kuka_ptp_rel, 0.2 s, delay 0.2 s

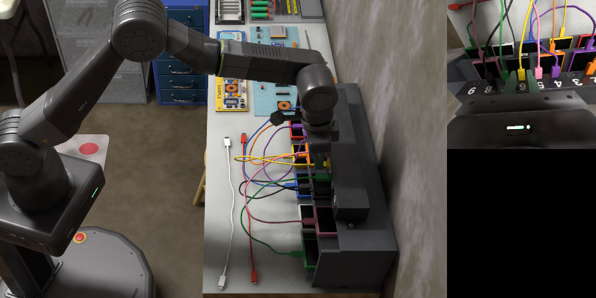R joints -23 52 50 -1 70 5, 718 200 204, 14 4 -99, -30 95 0, 22. Torso joints 485. Camera 757 -610 1158, -21 62 -76, 95 32 0

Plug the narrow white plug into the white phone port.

PTP_REL {A1 0.12, A2 -3.97, A3 3.38, A4 -1.39, A5 0.00, A6 8.11}
